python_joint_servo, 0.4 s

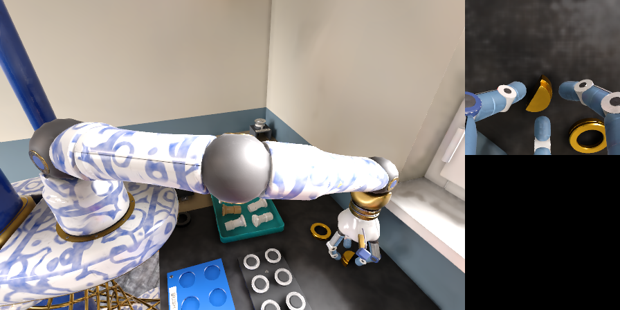R joints 34 82 59 62 -67 67 -101, 656 -80 813, 1 0 -100, -54 84 -1, 40, tips 0 -28 147, 24 14 146, -24 14 147. Torso joints 581. Base. Camera 323 -418 1354, 10 84 -53, 99 -13 -3
arm.servo_j([0.586, 1.423, 1.035, 1.082, -1.170, 1.174, -1.761])
arm.gripper.move(0.040)
arm.move_thumb(0.000, -0.028, 0.147)
arm.move_index(0.024, 0.014, 0.146)
arm.move_middle(-0.024, 0.014, 0.147)
torso.move(0.581)
base.move(0.000, 0.000, 0.000)

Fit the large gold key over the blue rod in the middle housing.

arm.servo_j([0.586, 1.423, 1.035, 1.083, -1.171, 1.173, -1.761])
arm.gripper.move(0.030)
arm.move_thumb(0.000, -0.023, 0.147)
arm.move_index(0.020, 0.012, 0.146)
arm.move_middle(-0.020, 0.012, 0.147)
